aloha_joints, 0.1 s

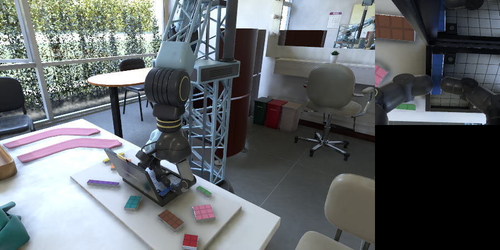R joints -61 56 -22 91 29 40 108, 568 523 42, -1 -1 -100, 11 -99 1, 8, tips 0 -18 158, 30 110 169, 0 14 160, -30 112 168. Torso joints 562. Base. Camera 887 933 438, -63 -68 -38, -74 68 1
[-1.067, 0.972, -0.393, 1.583, 0.509, 0.702, 1.891, 0.05, 0.000, -0.018, 0.158, 0.030, 0.110, 0.169, 0.000, 0.014, 0.160, -0.030, 0.112, 0.168, 0.562, 0.000, 0.000, 0.000]

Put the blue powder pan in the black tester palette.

[-1.057, 0.969, -0.384, 1.587, 0.516, 0.696, 1.880, 0.07, 0.000, -0.018, 0.158, 0.030, 0.110, 0.169, 0.000, 0.015, 0.160, -0.030, 0.111, 0.168, 0.562, 0.000, 0.000, 0.000]
